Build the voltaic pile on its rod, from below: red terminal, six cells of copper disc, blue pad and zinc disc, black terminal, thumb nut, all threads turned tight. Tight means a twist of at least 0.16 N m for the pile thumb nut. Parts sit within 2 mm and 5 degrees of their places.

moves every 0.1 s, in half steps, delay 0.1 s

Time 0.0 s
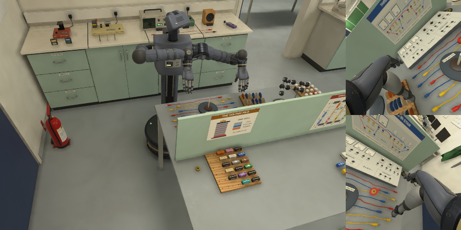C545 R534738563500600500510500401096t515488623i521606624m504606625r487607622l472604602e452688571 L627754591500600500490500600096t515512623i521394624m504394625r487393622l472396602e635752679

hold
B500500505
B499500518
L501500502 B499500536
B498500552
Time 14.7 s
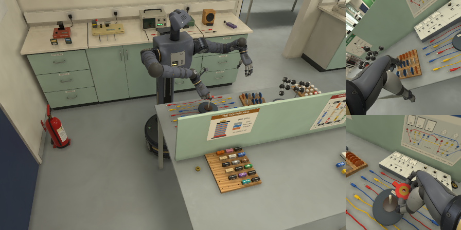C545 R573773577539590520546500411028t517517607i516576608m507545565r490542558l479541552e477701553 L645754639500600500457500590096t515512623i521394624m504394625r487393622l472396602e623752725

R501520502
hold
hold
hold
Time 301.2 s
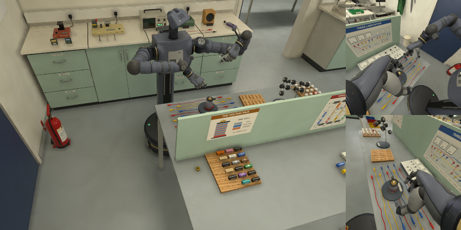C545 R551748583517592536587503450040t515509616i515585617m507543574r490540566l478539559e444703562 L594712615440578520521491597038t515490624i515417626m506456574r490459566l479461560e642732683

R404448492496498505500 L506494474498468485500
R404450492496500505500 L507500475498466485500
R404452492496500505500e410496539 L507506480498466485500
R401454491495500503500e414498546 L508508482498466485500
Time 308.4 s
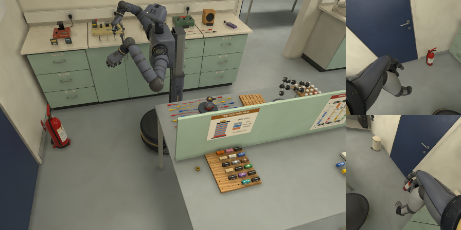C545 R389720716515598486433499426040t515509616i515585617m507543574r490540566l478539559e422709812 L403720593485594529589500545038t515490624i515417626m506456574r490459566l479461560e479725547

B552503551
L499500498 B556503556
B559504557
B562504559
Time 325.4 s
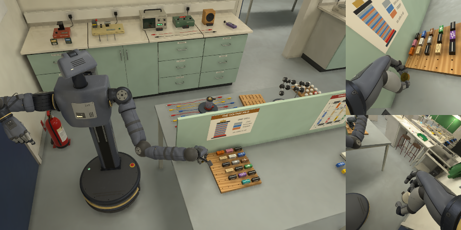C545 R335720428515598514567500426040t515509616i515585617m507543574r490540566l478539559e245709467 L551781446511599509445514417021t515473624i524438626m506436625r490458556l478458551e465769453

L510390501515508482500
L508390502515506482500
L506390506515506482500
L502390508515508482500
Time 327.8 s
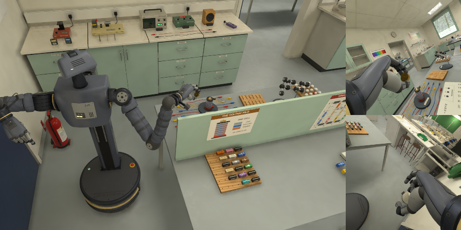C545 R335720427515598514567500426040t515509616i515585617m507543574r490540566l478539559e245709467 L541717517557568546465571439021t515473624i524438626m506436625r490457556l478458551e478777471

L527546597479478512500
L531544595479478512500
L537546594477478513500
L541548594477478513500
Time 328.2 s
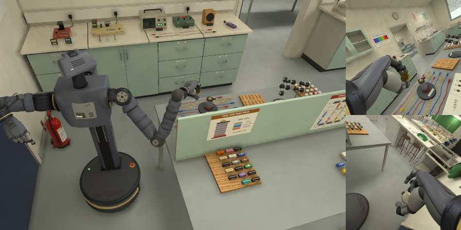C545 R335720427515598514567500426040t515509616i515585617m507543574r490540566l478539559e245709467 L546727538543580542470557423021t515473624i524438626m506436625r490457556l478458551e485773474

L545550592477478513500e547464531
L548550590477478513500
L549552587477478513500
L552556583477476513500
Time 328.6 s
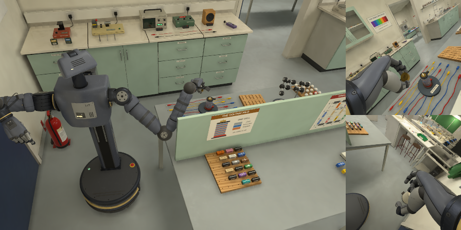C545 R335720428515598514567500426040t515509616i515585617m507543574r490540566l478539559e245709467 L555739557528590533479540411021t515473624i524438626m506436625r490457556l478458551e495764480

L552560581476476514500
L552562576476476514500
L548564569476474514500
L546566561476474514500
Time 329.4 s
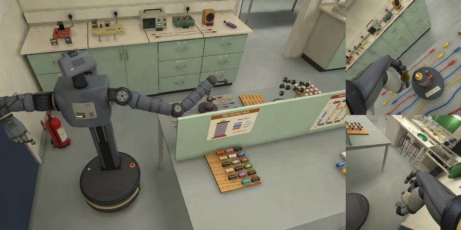C545 R335720428515598514567500426040t515509616i515585617m507543574r490540566l478539559e245709467 L572767583502600503510502401021t515473624i525438626m506436625r490457556l478458551e512741506

L504526503
L502510499500500500500
hold
hold
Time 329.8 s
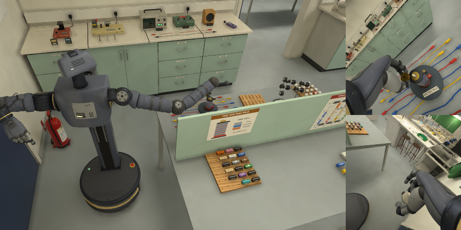C545 R335720427515598514567500426040t515509616i515585617m507543574r490540566l478539559e245709467 L573772584500600500512500401021t515473624i525438626m506436625r490457556l478458551e513738510

hold
Li497511497
hold
hold
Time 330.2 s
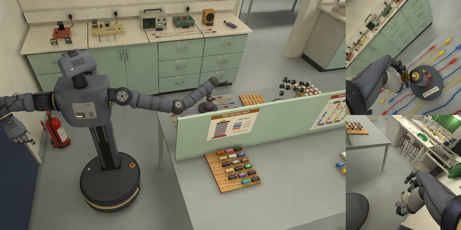C545 R335720428515598514567500426040t515509616i515585617m507543574r490540566l478539559e245709467 L573772584500600500512500401021t515473624i524438626m506436625r490457556l478458551e513738510

hold
hold
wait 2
L512500500
L525500500
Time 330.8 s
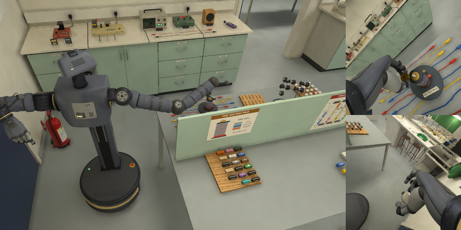C545 R335720428515598514567500426040t515509616i515585617m507543574r490540566l478539559e245709467 L573772584500600500512500401021t515473624i523437626m506436625r490457556l478458551e513738510

L531500501
L529502502
L515504503
L502506503
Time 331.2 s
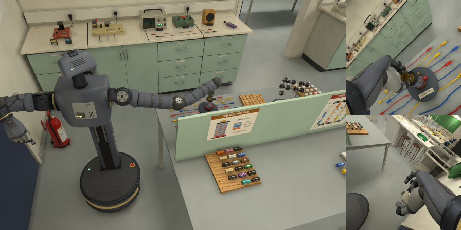C545 R335720428515598514567500426040t515509616i515585617m507543574r490540566l478539559e245709467 L579773584500600500512500401021t515473624i523437626m506436625r490457556l478458551e514734516

L497506502
L497506502
L497506502
L498508501
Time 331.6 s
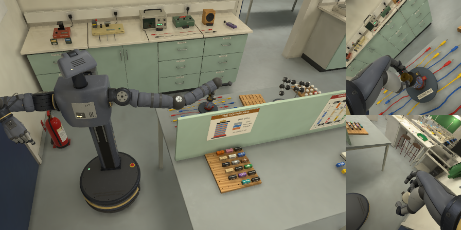C545 R335720427515598514567500426040t515509616i515585617m507543574r490540566l478539559e245709467 L579774585500600500512500401021t515473624i523437626m506436625r490457556l478458551e514734516

hold
hold
hold
hold
hold
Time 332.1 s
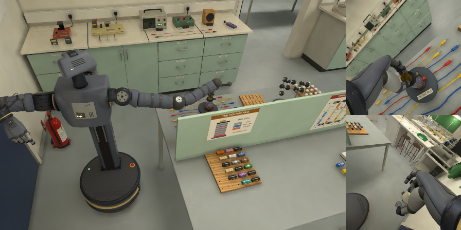C545 R335720428515598514567500426040t515509616i515585617m507543574r490540566l478539559e245709467 L579775585500600500512500401021t515473624i523437626m506436625r490457556l478458551e514734516

L500502500
L500504500
L498506501
L497510499
L497508499
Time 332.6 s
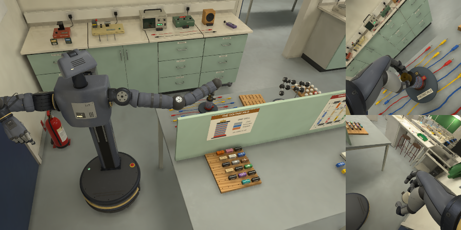C545 R335720428515598514567500426040t515509616i515585617m507543574r490540566l478539559e245709467 L579776585500600500512500401021t515473624i523437626m506436625r490457556l478458551e513734516

L500506500500506500500
L500506500498540501500
L499504498498576501500
L499504498500592500500t500481494
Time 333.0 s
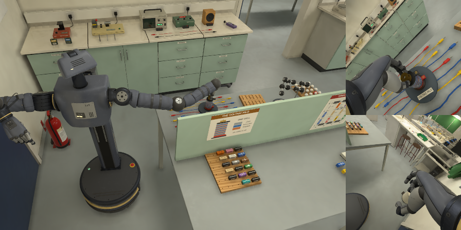C545 R335720428515598514567500426040t515509616i515585617m507543574r490540566l478539559e245709467 L578777585500600500501500400021t516473625i523438626m506437625r490457556l478458551e513736513

L499504498502594499500e496516468
L499504498500594500500
L498504501500594500500
L498504501500596500500
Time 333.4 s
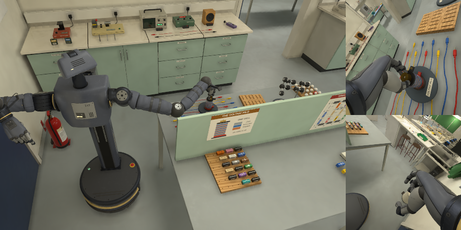C545 R335721427515598514567500426040t515509616i515585617m507543574r490540566l478539559e245709467 L579777585500600500438500422021t516473624i523437626m506436625r490457556l478458551e512739506

L498504501500600500500
L499504503500606500500
L501502502499608498500
L499502503499596498500t499488497i499507498m500505499
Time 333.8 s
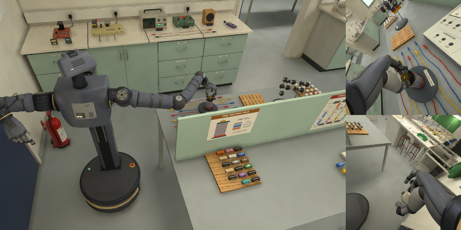C545 R335720427515598514567500426040t515509616i515585617m507543574r490540566l478539559e245709467 L578777584499600501402499483021t516473624i523437626m506437625r490457556l478458551e514731516

L499504503499556498500t500497500i500502500m500501500
L499506503500506500500t500501500i500499500m500499500
L501508502498450501500t500502500i500498500m500498500
L501506502498412501500t500503499i499497499m500497499e510544407
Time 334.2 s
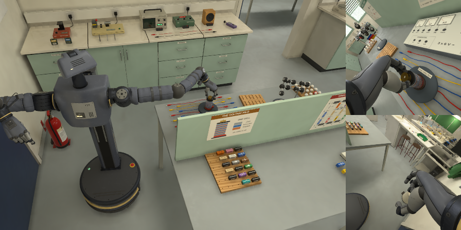C545 R335720428516598514567500426040t515509616i515585617m507543574r490540566l478539559e245709467 L578778585500600500403500523023t516474625i524436627m506435626r490457556l478458551e513723528

L500500500500396500500t500505500i499494500m500495500r500500501l500500501
L499496498502396499500t499503500i500492499m500494500r500502504l500501504
L498498501503400501500i500495499m500496500r500501503l500501503
L501500502502406499500i501498499r500502506l501502505
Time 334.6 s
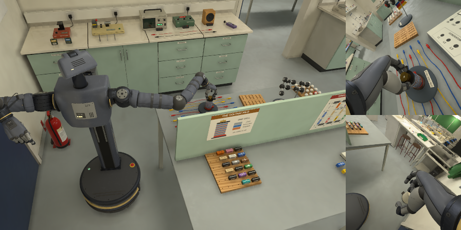C545 R335720427515598514567500426040t515509616i515585617m507543574r490540566l478539559e245709467 L578778585500600499410500456033t516478624i523430626m506430625r490458557l478459552e514732510

L503500501502410499500r500501505l500501503
L502500499501412502500i500501500r500500504l500500503
L500500500501410502500t500494500i500504500m500504500r500500504l500501504
L499500503500408500500t500495500l501501503
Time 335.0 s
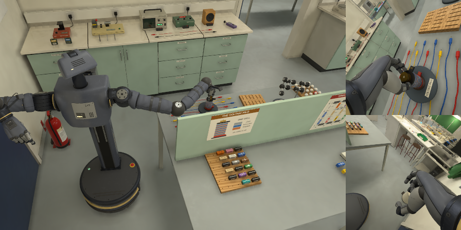C545 R335720427515598514567500426040t515509616i515585617m507543574r490540566l478539559e245709467 L578778585500600499457499410035t515478624i524428625m506429625r490459563l478460557e513736505

L499500503500416500500t500495500i500504500m500504500
L499498503502448499500t500496500i500504500m500504500
L501498502502490499500t500496500i500504500m500504500
L500500500498538501500t500500499i500504500m500504500
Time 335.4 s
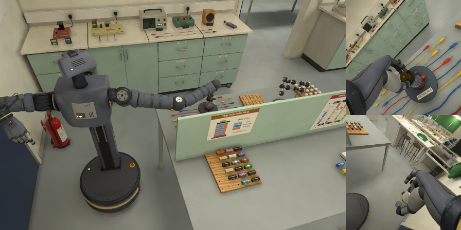C545 R335720428515598514567500426040t515509616i515585617m507543574r490540566l478539559e245710467 L578778585500600500511500401026t515474625i524433625m506433625r490460566l479461560e514733514

L499500498498574501500t500500499i500504500m501500500
L499498498500590500500t500498499i500499500
L500498500502590499500t500491499i500501500m500503499r500500499l500500499
L500498500501590497500t501485497i499505498m499507498r500500497l500500498
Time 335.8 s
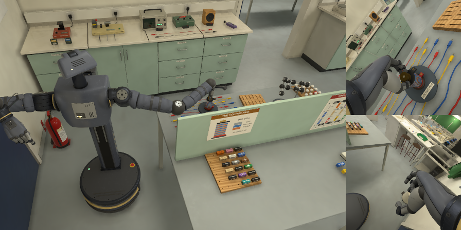C545 R335720427515598514567500426040t515509616i515585617m507543574r490540566l478539559e245709467 L578778585499600499468499405025t515475624i524435626m507434625r490460566l479461560e513736506

L498500501499590498500t501481495i499509497m499509496l501500497
L499500503500590500500r500500497
L501500502502596499500i499509497m500508497r500500497l501499497
L501498502502604499500
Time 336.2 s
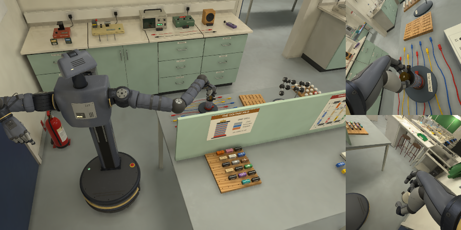C545 R335720428515598514567500426040t515509616i515585617m507543574r490540566l478539559e245709467 L578778585499600499417499445021t516472624i524435625m506436625r491460563l479461557e514732508

L501498502500608500500r500500497l500500498
L501498502500600500500t500487496i499506498m500505498l500500499
L501498502499564498500t500495499i500502499m500502499r500500501
L500498500499518498500t499500500i500499500m500499500l500500501
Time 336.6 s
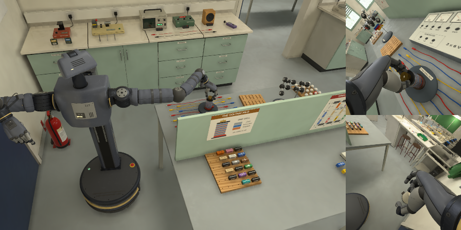C545 R335720428515598514567500426040t515509616i515585617m507543574r490540566l478539559e245710467 L578778585500600501401499516022t517472624i524435625m506436625r491460560l479461554e513724526

L499500498498462501500t499502500i500498500m500497500
L499500498499418503500t499503500i500497500m500496500
L501500497501396502500t499504500i500496500m500495500e506546396
L501500497502394499500t500503500i500497500
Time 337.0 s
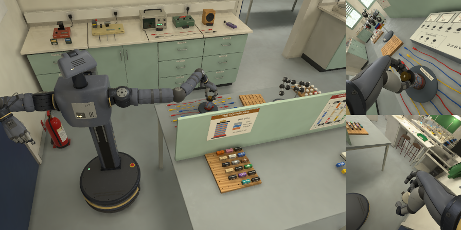C545 R335720428515598513567500426040t515509616i515585617m507543574r490540566l478539559e245709467 L578778585500600500400500497027t516475625i524433625m506434625r491460562l479461555e514726521

L500500500502400499500m500497500r500500501l500500501
L500500500500406500500t499501500r500500502l500500502
L500500500501410502500i499499501
L500500500501412502500r499500502l500500502
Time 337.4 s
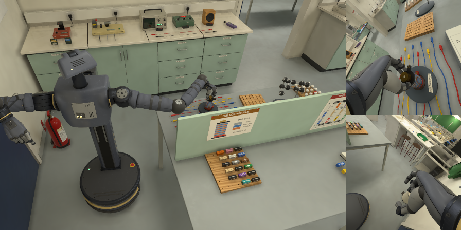C545 R335720427515598514567500426040t515509616i515585617m507543574r490540566l478539559e245709467 L578778585501600499428500430033t516478625i524430625m506430625r491460563l479461556e513734505

L500500500501410502500t499494500i499504500m501504500r499500503l500500503
L501500502501408502500t500494500i500506500
L499500503501412502500t500494500i500506500
L499498503502442499500t500495500i500505500m500504501
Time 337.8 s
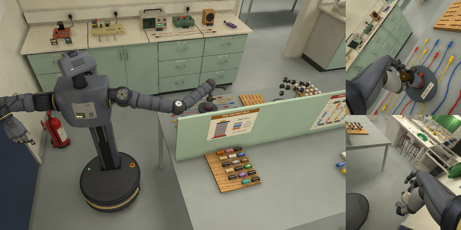C545 R335720427515598514567500426040t515509616i515585617m507543574r490540566l478539559e245709467 L578778585500600499486499401027t515474625i523432625m506432625r490460566l478461559e513735508

L501498502502480499500t501499500i500506500m500504501
L500500500498528501500i500501499m500505500
L500500500498570501500t502494498i500502499m500502499
L501500497500588500500t501486496i499505498m500503498r500500498l501500498
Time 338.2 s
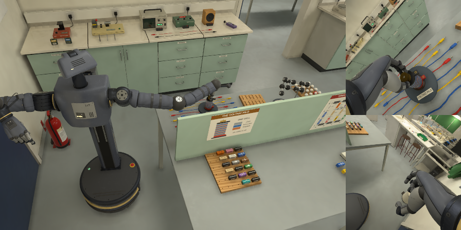C545 R335720428515598514567500426040t515509616i515585617m507543574r490540566l478539559e245709467 L578778585500600500503500400024t514475625i524436626m507436626r490460566l478461560e514734512

L501498497502588499500t500480495i499509498m499505497r500500497
L500498500502586499500t501480494i498511497m499508496l501500497
L499498503500586500500t501481495r500500497l501500497e501492511
L499498503500588500500t502482495m500508497r500500497
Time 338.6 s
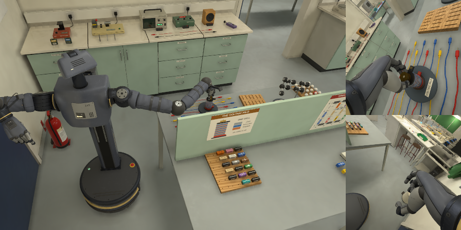C545 R335720427515598514567500426040t515509616i515585617m507543574r490540566l478539559e245709467 L578778585500600500443500418021t514472624i524436626m506436625r490460564l479461558e513734504

L501498502500596500500l501500498
L500498500500602500500r500500497l500500498
L500498500500606500500
L500500500499606498500m500506498r500499497l500500498
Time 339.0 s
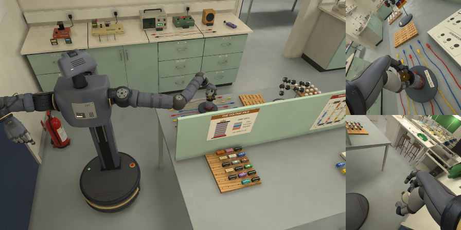C545 R335720427515598514567500426040t515509616i515585617m507543574r490540566l478539559e245709467 L578778585499600500404499473021t515473625i523436626m506437625r490460561l479461555e514729514

L498498501499578498500
L498496501499536498500t500481495r500499498l500499498
L500498500
hold
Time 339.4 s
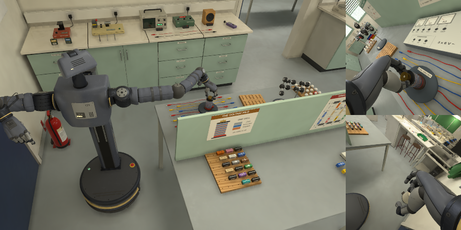C545 R335720428515598514567500426040t515509616i515585617m507543574r490540566l478539559e245709467 L578778585501600500404501527021t515472625i524436626m506437625r490459558l479460553e513723529

Lt499483495i499509497r500499499l500499499
Lt500492498i500504499m500503499
Lt501500500i500499500m500499500r500500501l500500501
L500498500499468503500t500502500i500498500m500498500r500501501l500501501
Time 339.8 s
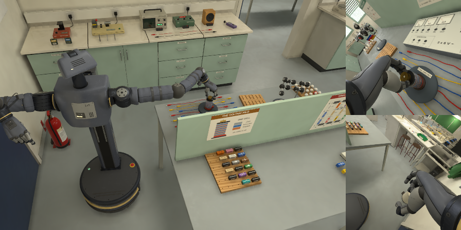C545 R335720428515598514567500426040t515509616i515585617m507543574r490540566l478539559e245709467 L578778585501600500404501527021t515473625i524436626m506437625r490458557l478459551e513723530

L500500500499426503500t500503500i499497500m500497500
L501500497500402500500t500504500i499497500m500496500
L501500497502396499500t500505500i500494500m500494500r500500502l501500502
L499500498501398502500t500503500i500496500r500502503l501501504
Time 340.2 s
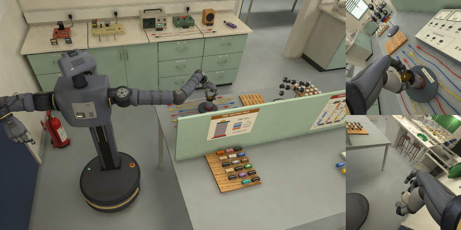C545 R335720428515598513567500426040t515509616i515585617m507543574r490540566l478539559e245709467 L578778585500600500401500483028t515476625i523433626m506433625r490459558l478460553e514728517

L498500501501404502500t500501500r500501506l501501503
L500500500500410500500
L502500499502412499500l500500502
L502502499501412502500t500494500i500505500m500503500r500499503l500500504
